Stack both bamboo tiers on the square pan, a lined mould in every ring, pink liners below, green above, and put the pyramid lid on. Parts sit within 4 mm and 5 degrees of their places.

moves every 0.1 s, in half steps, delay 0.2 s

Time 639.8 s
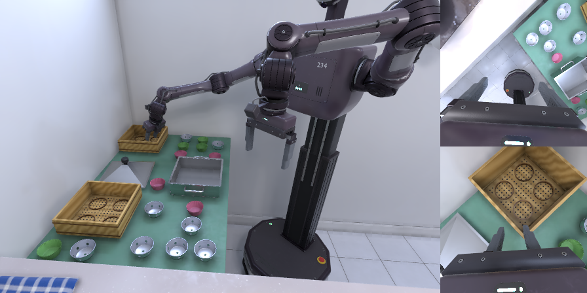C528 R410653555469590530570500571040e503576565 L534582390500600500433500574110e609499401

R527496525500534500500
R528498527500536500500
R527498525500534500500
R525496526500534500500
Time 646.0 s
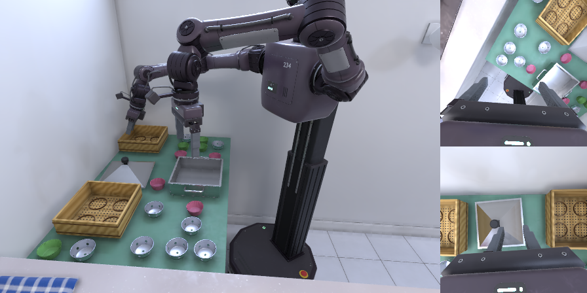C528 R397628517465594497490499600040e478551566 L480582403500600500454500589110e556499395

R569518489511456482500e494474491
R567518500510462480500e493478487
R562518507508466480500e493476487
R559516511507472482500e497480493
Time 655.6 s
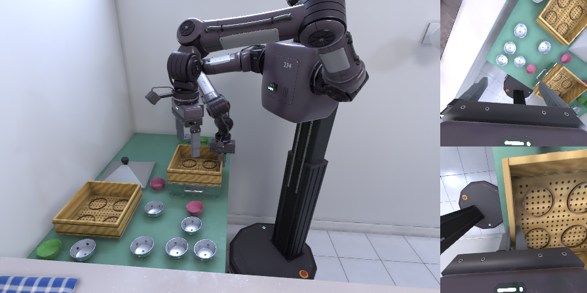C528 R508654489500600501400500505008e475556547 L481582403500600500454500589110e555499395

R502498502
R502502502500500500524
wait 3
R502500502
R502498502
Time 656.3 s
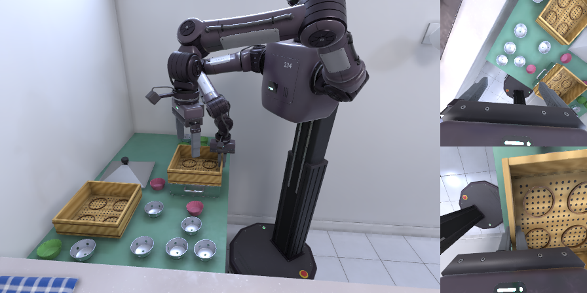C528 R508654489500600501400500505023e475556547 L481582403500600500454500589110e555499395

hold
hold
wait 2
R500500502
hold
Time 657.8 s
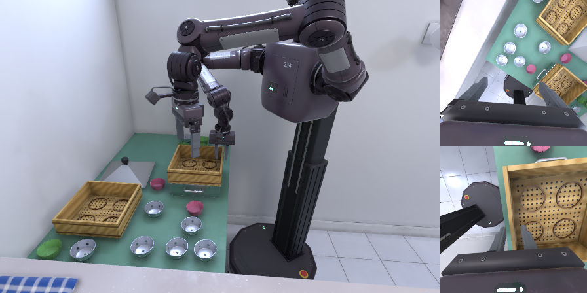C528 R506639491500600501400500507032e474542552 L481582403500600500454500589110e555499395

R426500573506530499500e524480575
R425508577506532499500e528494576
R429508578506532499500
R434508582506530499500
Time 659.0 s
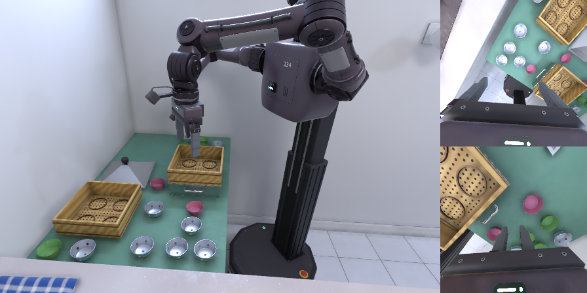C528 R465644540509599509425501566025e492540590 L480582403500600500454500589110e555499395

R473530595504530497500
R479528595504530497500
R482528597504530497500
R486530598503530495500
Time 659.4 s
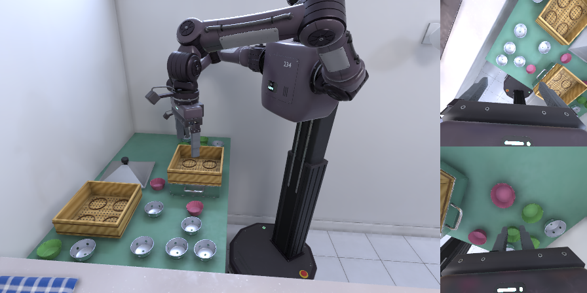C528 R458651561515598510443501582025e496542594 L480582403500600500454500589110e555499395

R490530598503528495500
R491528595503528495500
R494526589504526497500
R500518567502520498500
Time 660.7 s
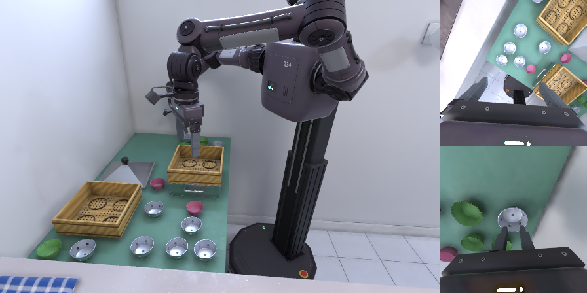C528 R453663599524597506479500598025e494548592 L480582403500600500454500589110e555499395

hold
hold
hold
R504518499
R504536499
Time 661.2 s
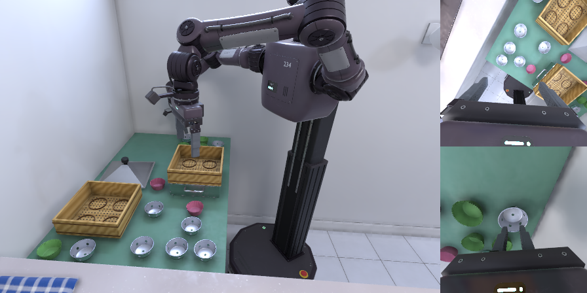C528 R453663599524597506479500598025e495548592 L481582403500600500454500589110e555499395

R502542500
R500538500
R502526500
R504514497500500502517
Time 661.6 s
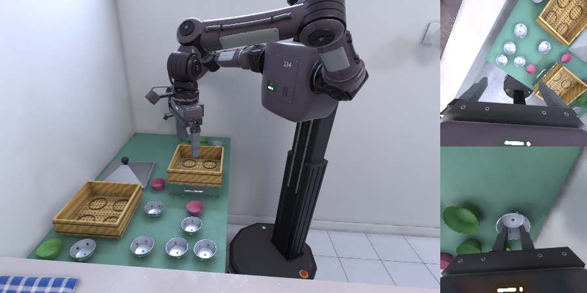C528 R453671599525597506479500598025e492552589 L480582403500600500454500589110e555499395

R504506497
R504502499
hold
hold
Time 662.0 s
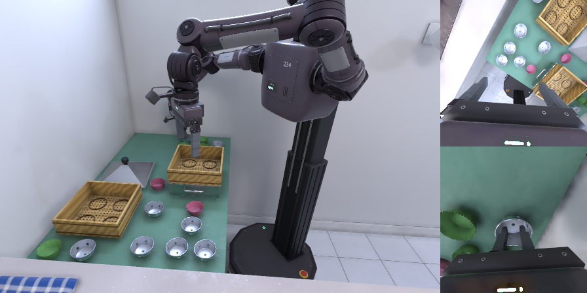C528 R453674599524597506479500598026e491554587 L481582403500600500454500589110e555499395

hold
hold
hold
R504484491
R506468479
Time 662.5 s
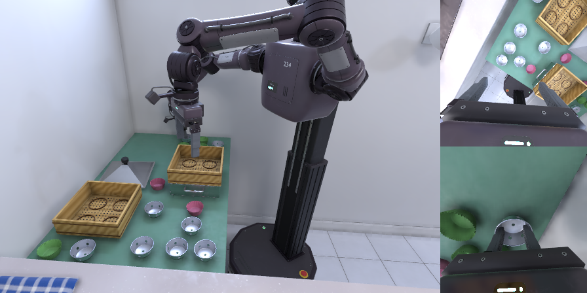C528 R453674599524597506479499598039e491555586 L480582403500600500454500589110e555499395

R511446459
R514432443
R517432426
R518442413
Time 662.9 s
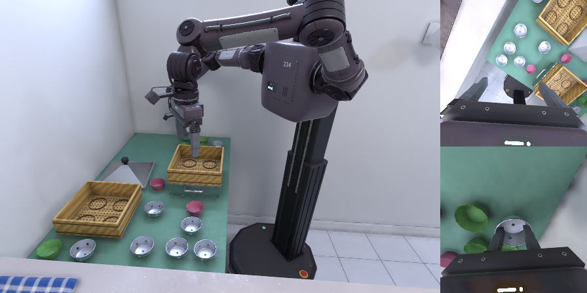C528 R454664591524597506478499598039e495548592 L480582403500600500454500589110e555499395

R517450407
R517454405
R518456403
R518458403e480490481
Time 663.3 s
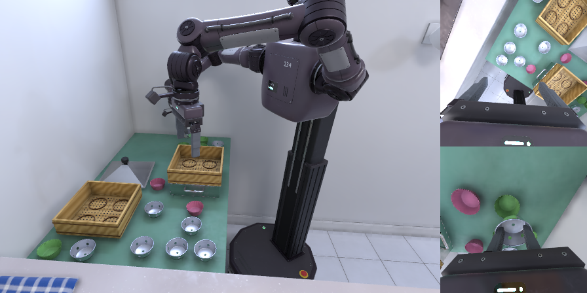C528 R457653571524597506478499598039e497545594 L481582403500600500454500589110e555499395

R518458403e477490476
R519456405e472490471
R519456405e471484465
R518458403e461476456
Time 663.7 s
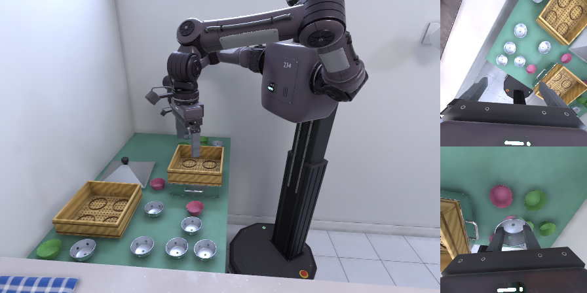C528 R461645552524597506478499598039e494544592 L481582403500600500454500589110e555499395

R518460403e459474453
R518464401e458472441
R520472401e459474432
R520482401e461482432
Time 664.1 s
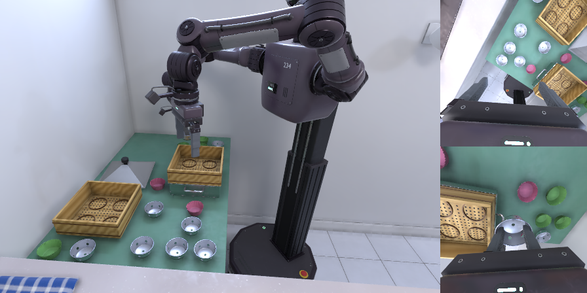C528 R464636531524597506478499598039e487539583 L480582403500600500454500589110e555499395

R517504407e464498425
R515532418
R512562445
R507580470498500502500
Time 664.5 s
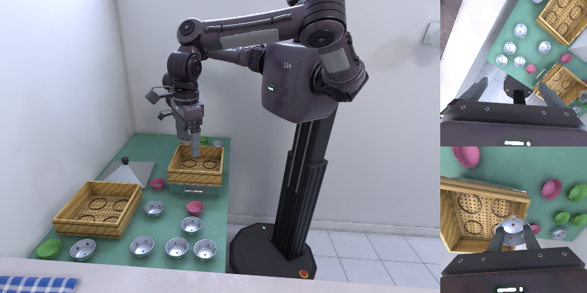C528 R468636508524597507478499598039e477537565 L481582403500600500454500589110e555499395

R504570487
R503544495
R504518497
R504504499
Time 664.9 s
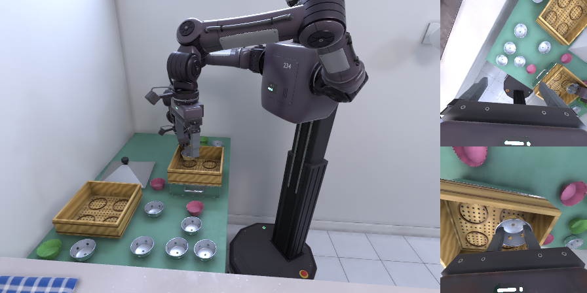C528 R469650504524597506478499598039e475543559 L480582403500600500454500589110e556499395

hold
hold
R502508502
R502518502
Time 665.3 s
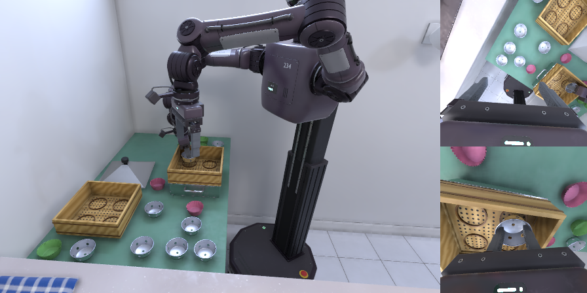C528 R469652503523597506478499598039e475544558 L481582403500600500454500589110e556499395

R502520502
R502518500
R502512500
R502506500500502500490
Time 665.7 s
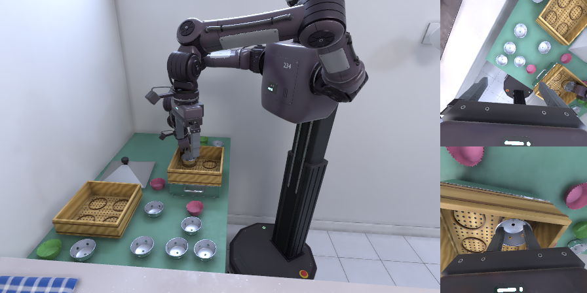C528 R469656504523597506478499598039e475547557 L480582403500600500454500589110e556499395

R504502501500502500490
R504502501500500500490
hold
R502500500500500500493
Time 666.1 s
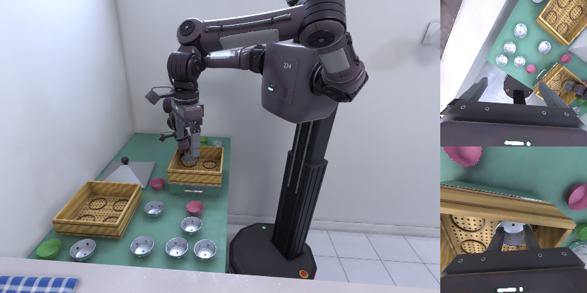C528 R469657504524597506479499598031e475547557 L481582403500600500454500589110e556499395

R502498500
hold
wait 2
R502482500
R504462501
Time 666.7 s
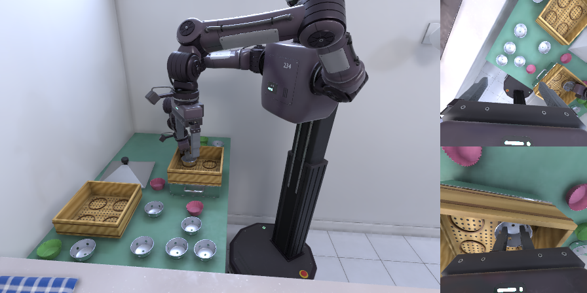C528 R469657504524597506479499598024e475547557 L481582403500600500454500589110e556499395

R510436508500498500500
R520416519500496500500
R536422542500492500500
R553442563500488500500e529472566
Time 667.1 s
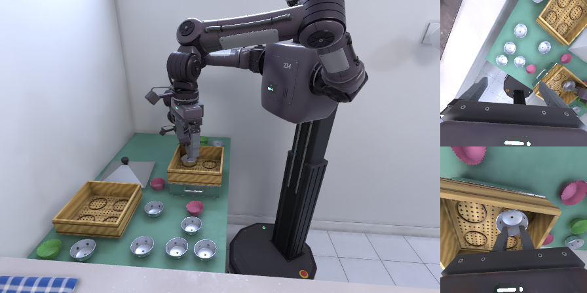C528 R471645506524597506477499597024e477542563 L480582403500600500454500589110e556499395

R563468576500486500500
R566492581500484500500
R566518579500484498500
R563536574502486498500
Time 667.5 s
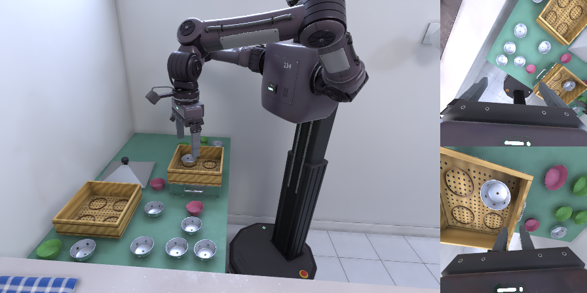C528 R481637519522597508469500595024e482538576 L481582403500600500454500589110e556499395

R558552569502486500500
R550566560500488500500e526518528
R542576549500490500500e515520514
R534578538500492500500e507528505
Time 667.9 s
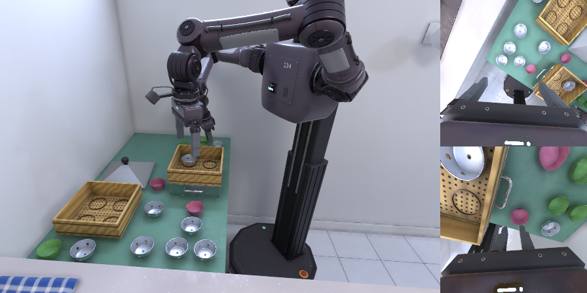C528 R494646535522597510459500591024e492542590 L480582403500600500454500589110e555499395

R521564525e499528494
R510542510e497522493
R504520501
hold
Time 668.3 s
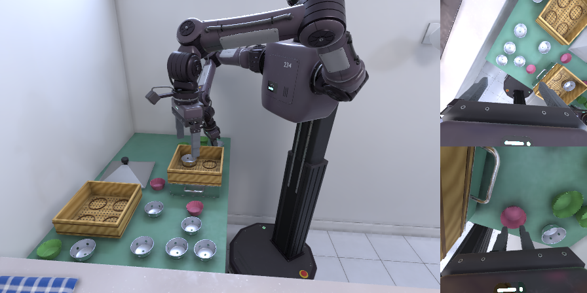C528 R499662543522597511454500589024e494547592 L481582403500600500454500589110e555499395

hold
hold
R502516500
R500536500
R500542500
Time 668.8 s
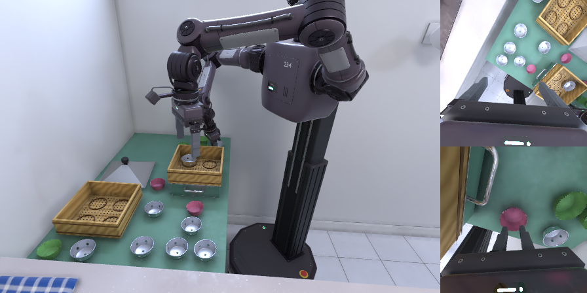C528 R500663543522597511455500589024e494549591 L481582403500600500454500589110e555499395

R502538500
R504528499
R504518499500498500513
R502508500
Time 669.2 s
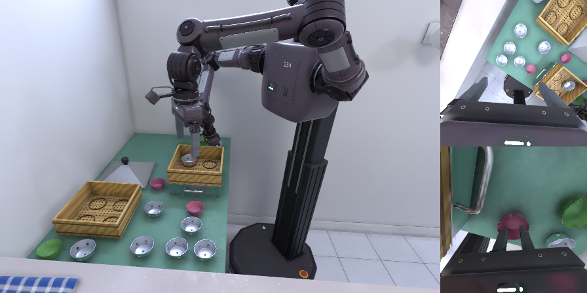C528 R499673543522597511454500589024e491553587 L480582403500600500454500589110e555499395

R502502500
hold
hold
hold
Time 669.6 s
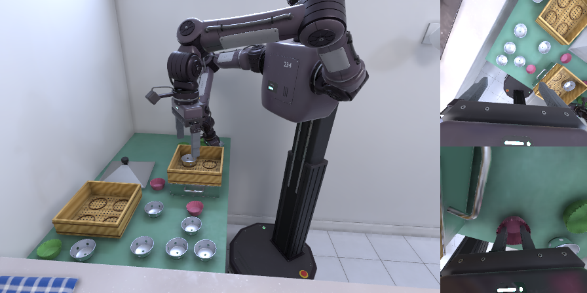C528 R499675543522597511454500589034e491554586 L481582403500600500454500589110e555499395

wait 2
R502484500
R502466498
R499438494
R497416493
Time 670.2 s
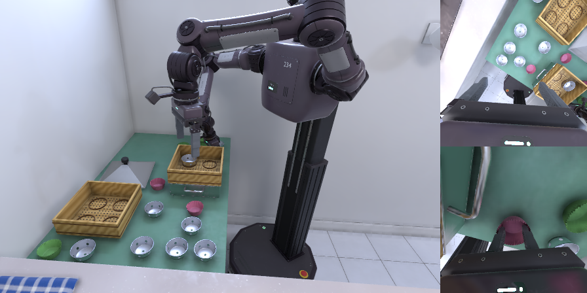C528 R499673543522597511454500589035e491553587 L480582403500600500454500589110e555499395

R491408483
R483408473
R472412460e483476487
R465418452
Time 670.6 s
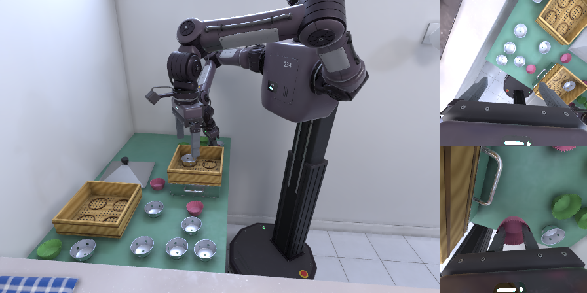C528 R498657541522597511454500589035e495548592 L481582403500600500454500589110e555499395

R459426445500500500500
R458436439e456468449 Le494502503
R451454432e446452431
R443474425500500502500e445452413
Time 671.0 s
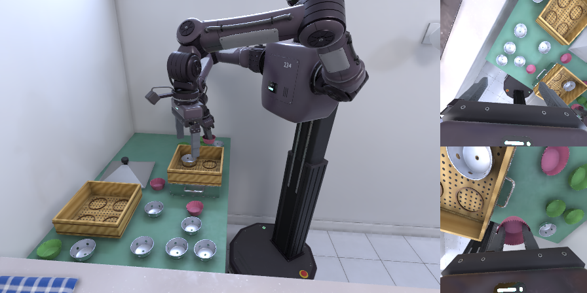C528 R490639531522597511454500589035e491543589 L480582403500600500454500589110e555499395

R441496424e451468410
R443514425
R454540437
R467560453
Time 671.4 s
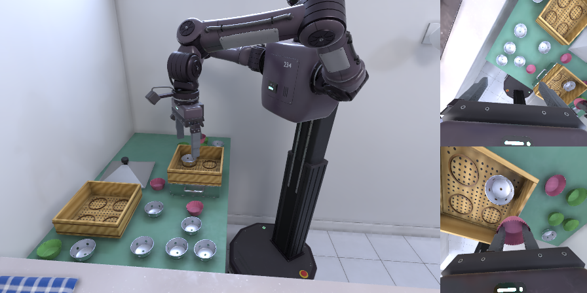C528 R476634513521597511454500589035e478534567 L481582403500600500454500589110e555499395

R481554473
R492534487
R497516494
hold
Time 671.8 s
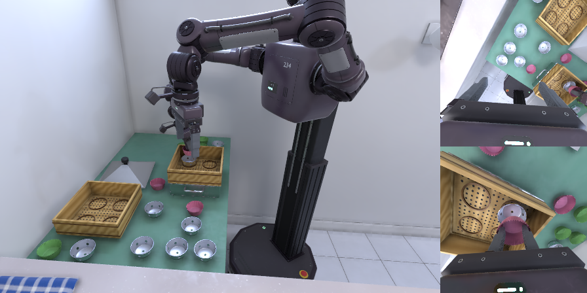C528 R469644504522597511454500589035e475539557 L480582403500600500454500589110e555499395

hold
R504498499500500502500
hold
hold
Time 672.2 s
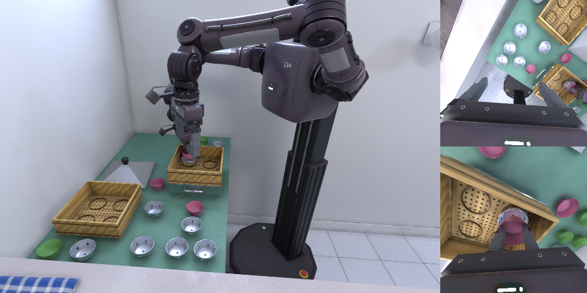C528 R469646504521597511454500589035e475540556 L481582403500600500454500589110e555499395

R502516502
R502534502
R502538502
R502534500
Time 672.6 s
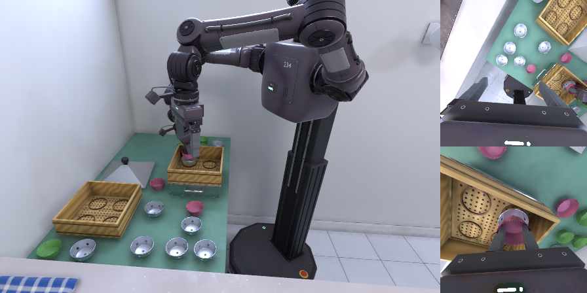C528 R469649504521597511454500589035e474542555 L481582403500600500454500589110e555499395

R502526500e499512486
R502516500e500504488
R502506500
R502502502500500502490
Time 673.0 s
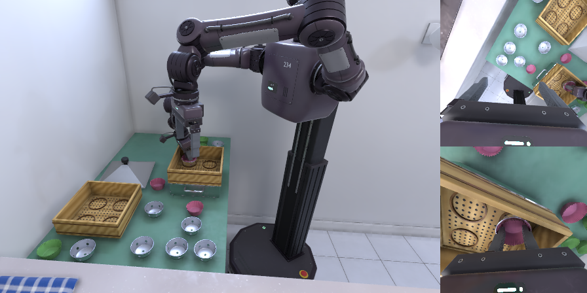C528 R469655504521597511454500589035e474544553 L480582403500600500454500589110e555499395

hold
hold
R504500499
hold
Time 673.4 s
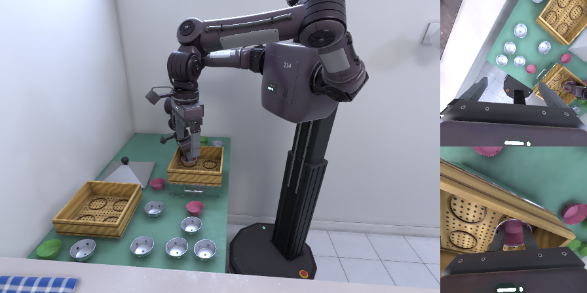C528 R468657504520597511454499589033e474545553 L481582403500600500454500589110e556499395

hold
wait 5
R500500502
hold
R502498502
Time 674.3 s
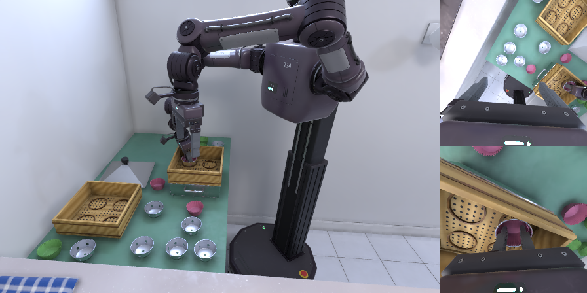C528 R469657504520597511454499589025e474545553 L481582403500600500454500589110e555499395

hold
hold
R502488500
R502472500
R502450500
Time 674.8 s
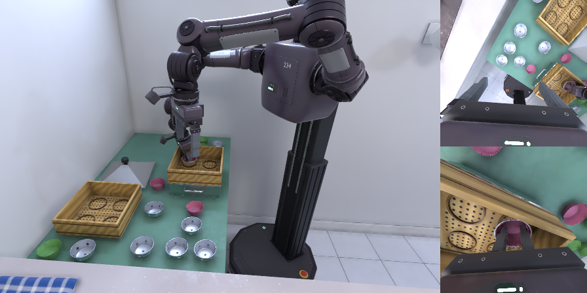C528 R468657504520597511454499589025e474544553 L481582403500600500454500589110e555499395

R504432499
R504424501e503462516
R504426501e504460509
R502444500e503478504
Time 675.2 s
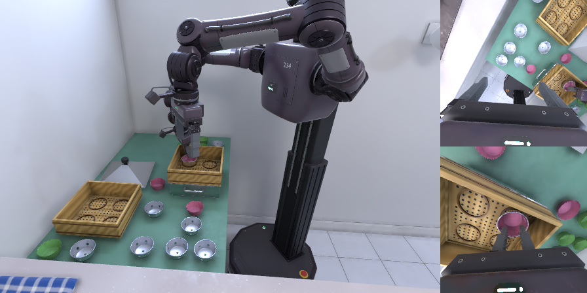C528 R468645504520597511454499589025e475538557 L480582403500600500454500589110e555499395

R504466499500500498500e502490500
R502484500
hold
hold
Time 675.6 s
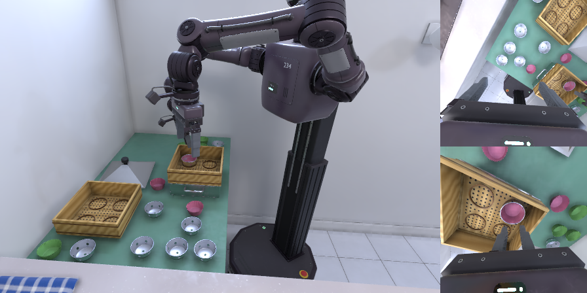C528 R469635504520597511454500589025e476534559 L481582403500600500454500589110e556500395

hold
hold
hold
B500501497
B500503490
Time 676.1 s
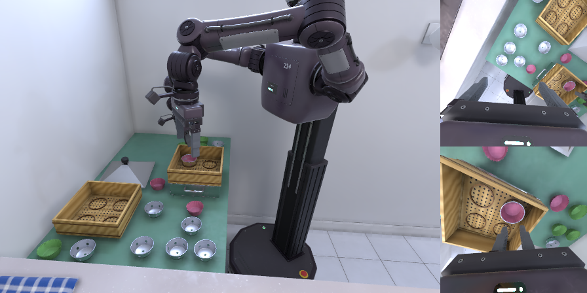C528 R468634504521597511454500589025e476534559 L481582403500600500454500589110e556500395

B501507479
B502511467
B503515456
B503518447
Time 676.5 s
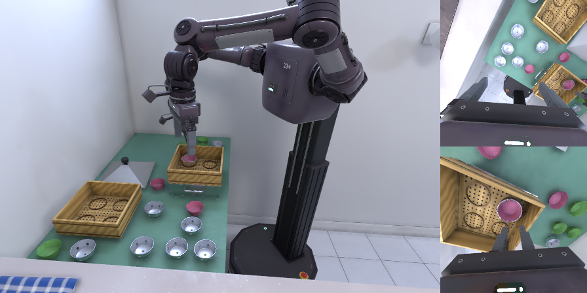C528 R469635507521597510458500591025e478534561 L477582406500600500458500591110e553500395

B504521440
B504523434
B505524428
B505525424
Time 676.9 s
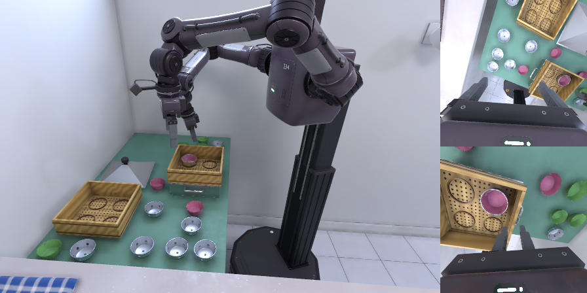C528 R476635521522597505476500597025e497534573 L464582420500600500477500597110e535500395

B505525423
B505525424
B506525425
B505524428
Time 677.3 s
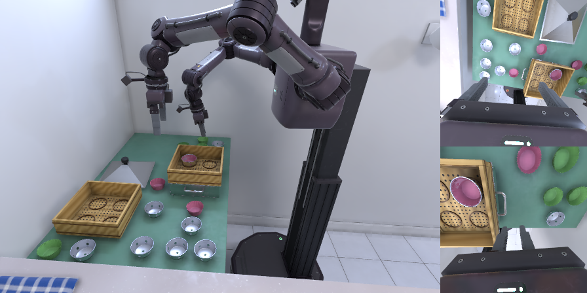C528 R487635536523597500500500600025e519534582 L452582441500600500500500600110e515500400

B504522434
B504520441
B503518448
B502514457
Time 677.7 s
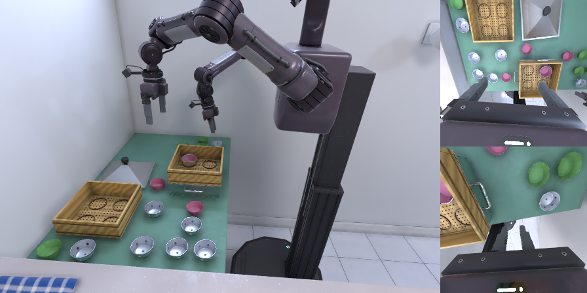C528 R498635545523597496518500598025e536534584 L446582458500600500518500598110e502500405

B502511468
B502507479
B501503490
hold
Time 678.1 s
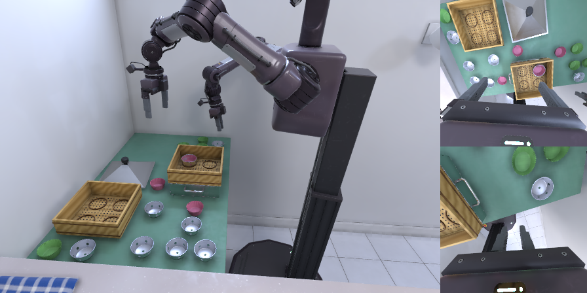C528 R506634550522597493530500595025e550534584 L444582470500600500530500595110e492500411

hold
hold
hold
hold
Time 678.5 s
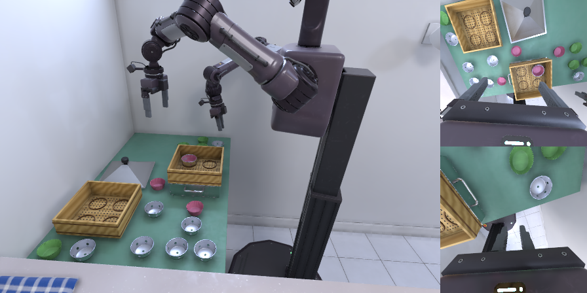C528 R507635551522597493531500595025e552534584 L444582471500600500531500595110e491500412

R500508508500498500500
R498522523500494500500
R498542541500488500500
R494558556500484498500
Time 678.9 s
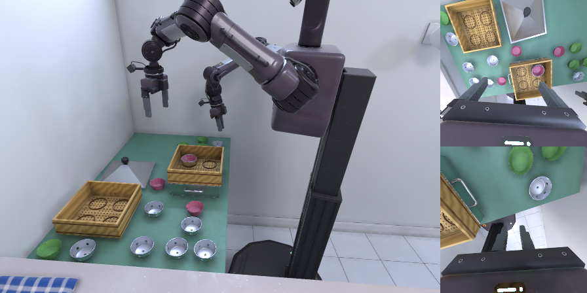C528 R507637553522597493529500596025e551535584 L444582471500600500531500595110e491500412

R494568566500482498500
R492570569500480500500
R492566569502482500500
R493560562502482500500
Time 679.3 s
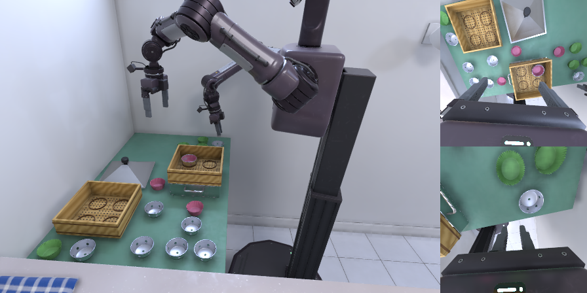C528 R505650565524597495518501598025e549539583 L444582471500600500531500595110e491500412

R496546545502486500500e479538484
R497528527500492502500e490534492
R500512510
hold
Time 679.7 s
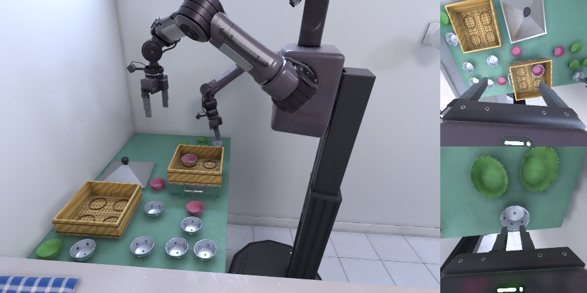C528 R503662578525597498506500600025e545548580 L444582471500600500531500595110e491500412

hold
R502496498
hold
hold
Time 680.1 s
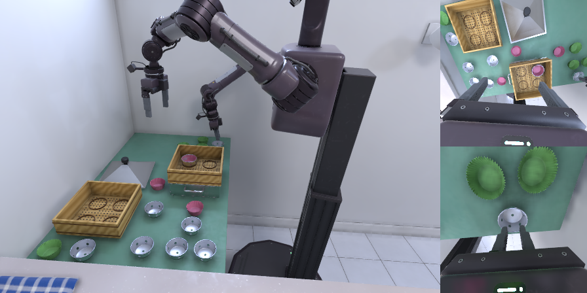C528 R503663578524597498505500600025e545549580 L444582471500600500531500595110e491500412

R502516498
R501536496
R503542495502500498500
R502538498
R502528498e493532485
